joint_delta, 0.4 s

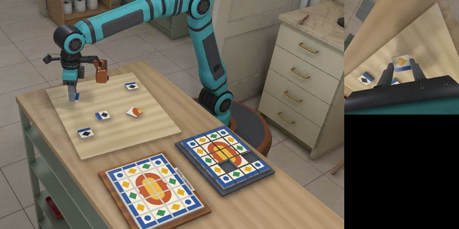R joints 7 17 81 -1 81 -147, 828 -118 931, 0 0 -100, -64 -76 0, 44. Camera 1524 988 1824, -60 -53 -60, -71 70 9

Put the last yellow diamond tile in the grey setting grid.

R408438580498485539491
